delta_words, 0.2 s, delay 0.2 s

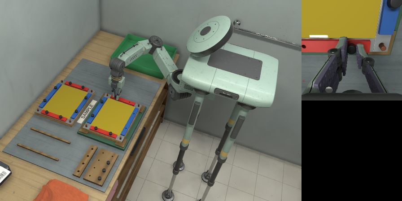R -80 1375 1337, -1 100 0, -94 -1 34, 15. Base. Camera 1457, 7 72 69, 100 -10 0

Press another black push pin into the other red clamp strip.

R down 2 tipaway 0 open 13 B500500500
